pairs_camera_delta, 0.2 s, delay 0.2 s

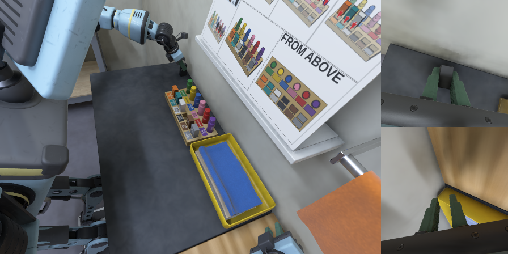R 229 284 540, 35 -11 93, -72 60 34, 20. L -39 -314 1025, 36 42 83, 43 71 -55, 19. Base. Camera 1440, 9 -64 -77

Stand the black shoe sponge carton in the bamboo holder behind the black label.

L: position x=-7 y=-16 z=-37 rotation rx=-0.6 ry=+2.1 rz=+2.5 grip=-4 | base forward=+0 left=+0 turn_left=+0.0
